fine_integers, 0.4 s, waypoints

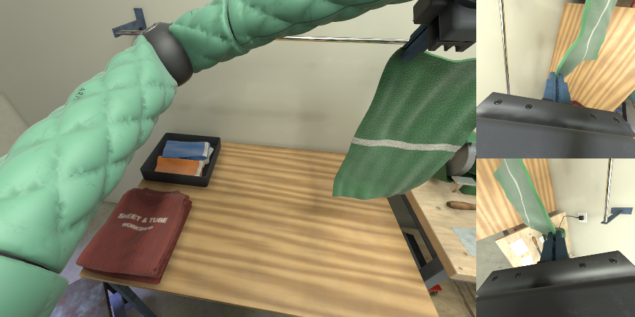R 545 -513 1414, 61 -8 -78, 78 -11 62, 3. L 573 -320 1415, 62 -9 -78, -77 11 -62, 3. Base. Head 0 41. Camera 145 -9 1532, 75 1 -66, 0 -100 -1
54486,-51259,141393,19445,16928,5933,284,57255,-31978,141501,-17148,19755,-6903,277,0,0,0,21,7160

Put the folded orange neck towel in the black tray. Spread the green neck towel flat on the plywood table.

54627,-51045,141356,19455,16940,5911,32,57454,-31702,141438,-17156,19764,-6891,263,-8,2,-1,49,7174
